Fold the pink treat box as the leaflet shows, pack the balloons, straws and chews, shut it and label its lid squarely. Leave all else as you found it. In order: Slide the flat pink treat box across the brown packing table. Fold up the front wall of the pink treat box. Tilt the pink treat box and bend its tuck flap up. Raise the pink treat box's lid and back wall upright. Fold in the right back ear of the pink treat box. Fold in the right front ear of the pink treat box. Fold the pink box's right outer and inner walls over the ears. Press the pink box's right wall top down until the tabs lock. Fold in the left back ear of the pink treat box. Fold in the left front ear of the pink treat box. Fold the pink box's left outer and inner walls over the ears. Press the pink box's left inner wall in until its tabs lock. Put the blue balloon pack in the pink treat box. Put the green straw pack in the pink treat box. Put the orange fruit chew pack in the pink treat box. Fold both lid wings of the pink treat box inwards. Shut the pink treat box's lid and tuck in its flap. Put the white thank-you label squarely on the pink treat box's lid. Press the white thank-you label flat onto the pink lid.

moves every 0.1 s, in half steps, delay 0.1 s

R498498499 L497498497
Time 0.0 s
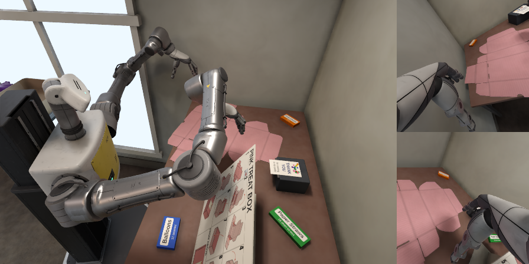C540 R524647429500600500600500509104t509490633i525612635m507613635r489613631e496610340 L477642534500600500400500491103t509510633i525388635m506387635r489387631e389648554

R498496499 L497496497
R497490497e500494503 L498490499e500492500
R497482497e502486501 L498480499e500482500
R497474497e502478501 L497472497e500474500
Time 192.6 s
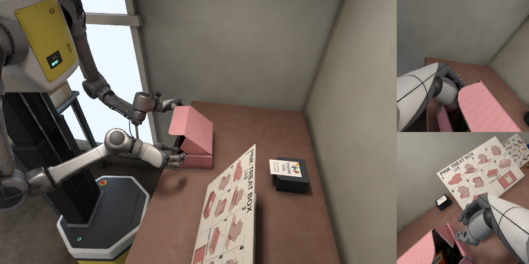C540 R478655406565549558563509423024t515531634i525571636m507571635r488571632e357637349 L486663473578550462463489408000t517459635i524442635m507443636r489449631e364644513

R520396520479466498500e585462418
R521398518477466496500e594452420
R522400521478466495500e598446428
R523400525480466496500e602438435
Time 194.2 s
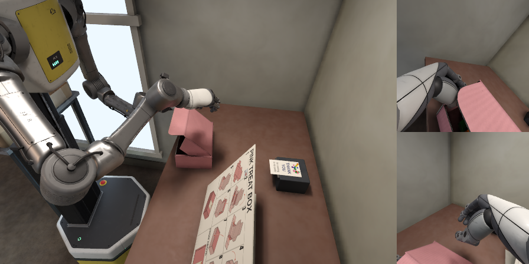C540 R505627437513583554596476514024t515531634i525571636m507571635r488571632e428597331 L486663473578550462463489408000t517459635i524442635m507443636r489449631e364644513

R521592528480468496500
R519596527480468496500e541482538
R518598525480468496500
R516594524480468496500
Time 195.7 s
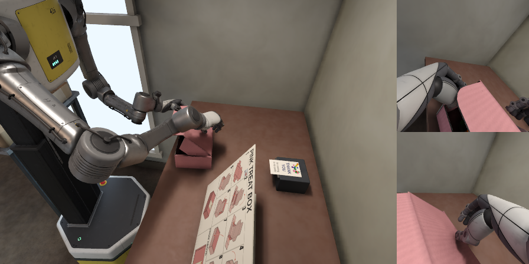C540 R508660445501593537584480550023t515531634i525571636m507571635r488571632e438595344 L486663473578550462463489408002t517460635i525441635m507442636r489449631e364644513

Rt500498500 Li500499500m500499500r500498500
Lt500501500i500499500m500499500r500498500
Lt500503500i500497500m500497500r500496500
Lt499506499i500493500m500492499r500492500
Rt500498501 Lt499508499i500490500m500490499r500486501
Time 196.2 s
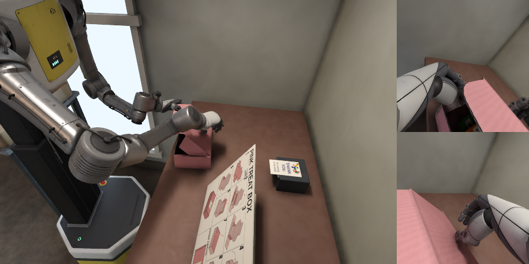C540 R508660444501593537584480550024t515531634i525571636m507571635r488571632e438595344 L486663473578550462462489408007t516462635i525439635m507439636r489445631e364644513

Rt500500501 Lt499507500m500491500r500491500
Lt499504500r500490500
Rt500501500
Lm499500500
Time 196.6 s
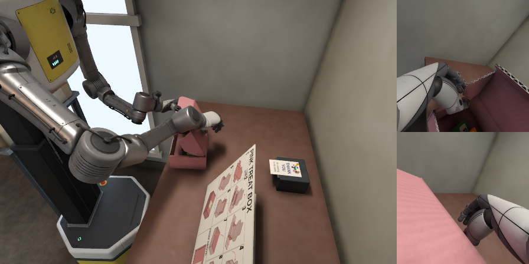C540 R508660445501593537584480550025t515530635i525571636m507571635r488571632e438595344 L486663473578550462462489408023t515469634i525430635m507429635r489431631e364644513

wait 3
L497498500
hold
L493496502
L476484513
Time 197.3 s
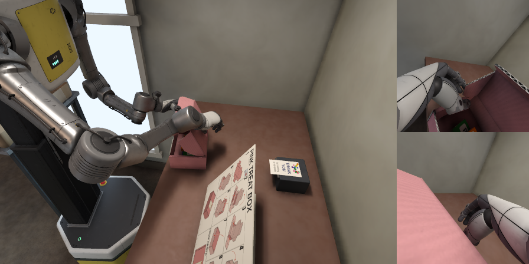C540 R508660445501593537584480550024t515531635i525571636m507571635r488571632e438595344 L486663473578550462462489408024t515470634i525430635m506429635r489429631e363644513

L458472525e467496527
L449460541504504501500e461494546
L450458552510510503500e462488560
L446458554516518506500e464482577
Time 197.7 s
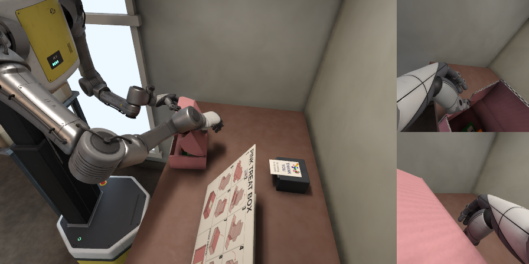C540 R508660445501593537584479550024t515531635i525571636m507571635r488571632e438595344 L476656480576552461460491409024t515470634i525430635m506429635r489429631e355643521

L443460549522524508500e468474588
L441462539526528509500e475472589
L441466529526528509500e483470582
L446470512525528511500e492472569
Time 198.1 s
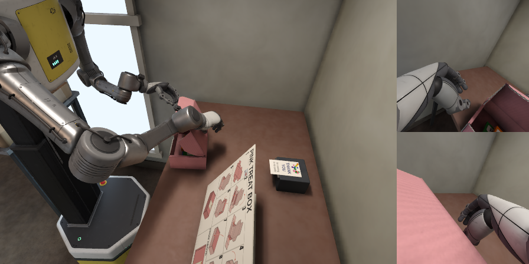C540 R508660445501593537584480550024t515531635i525571636m507571635r488571632e438595344 L464649489565564458444503417024t515470634i525430635m506429635r489429631e348637539

L450476494525528511500e500476552
L453480476525528511500e513484534
L456486463525528511500e520494520
L459488449525528511500e529504503
